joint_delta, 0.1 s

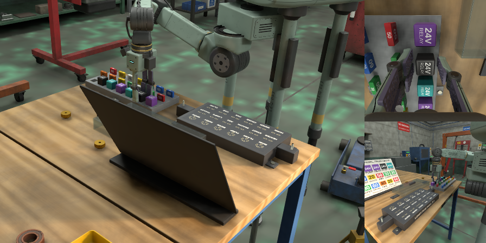R joints 67 107 -68 127 117 -96 -47, 569 6 905, 0 0 -100, 93 36 0, 39. Torso joints 560. Base. Camera 1104 1175 1487, -45 -76 -47, -87 49 5

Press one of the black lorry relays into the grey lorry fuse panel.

R500500500500500500500461 B500500500
